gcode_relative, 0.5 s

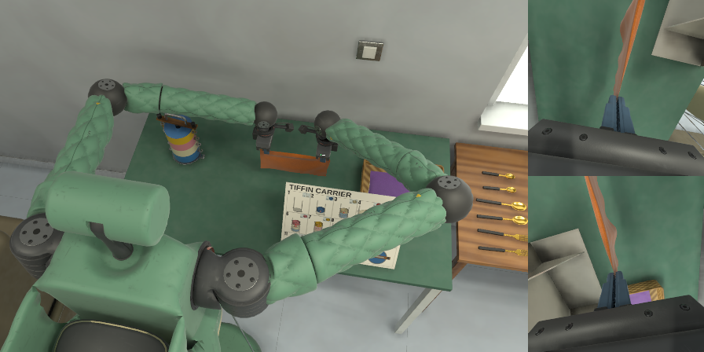R 718 -366 217, 1 1 -100, 100 -1 1, 2. L 717 -157 219, 0 0 -100, -100 0 0, 2. Base. Camera -227 -406 1672, 49 14 -86, 20 -98 -5

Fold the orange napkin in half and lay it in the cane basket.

T1 G91 G1 X0.3 Y1.5 Z0.0 A0.0 B0.0 C0.0 S4.7
T2 G91 G1 X0.4 Y1.4 Z0.1 A0.0 B0.0 C0.0 S4.9
